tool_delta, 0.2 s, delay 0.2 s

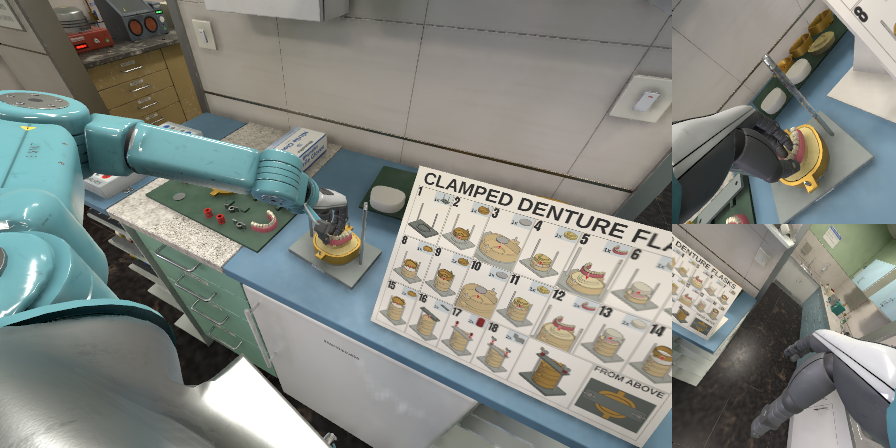R 490 94 -226, 0 100 0, 64 0 77, 96, tips 15 -12 123, 21 106 124, 4 106 125. L -11 449 432, 0 100 -1, -60 -1 -80, 13, tips 15 -31 125, 23 -60 126, 6 -58 125. Base. Head 40 44. Camera 527, 0 70 72, 100 0 0

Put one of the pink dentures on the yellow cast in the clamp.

R500500500t500500500 L500499510500500500487t500489497i500505498m500505498 B500500500
